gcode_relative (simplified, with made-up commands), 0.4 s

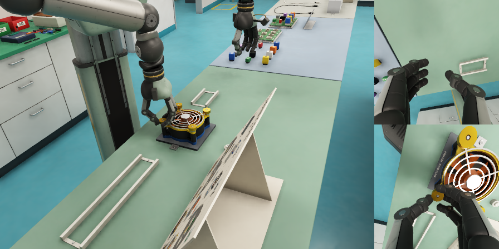R 451 -66 78, 1 2 -100, 61 79 2, 17, tips 0 -16 144, 23 7 144, 0 19 147, -23 6 143. L 370 394 162, -1 -2 -100, 10 -99 2, 34, tips 0 27 145, 23 -25 147, 0 -25 147, -23 -25 146. Base. Camera 1149 -474 573, -68 49 -54, 62 78 -8

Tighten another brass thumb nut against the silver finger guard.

T1 G91 G1 X-2.4 Y-0.9 Z-0.6 A-0.1 B-0.2 C-31.4 S2.1
T1 M100 (index) 0.0 1.4 1.8
T1 M100 (middle) 0.0 -1.9 -0.6
T2 G91 G1 X-0.5 Y0.0 Z0.2 A0.0 B0.0 C0.0 S33.8
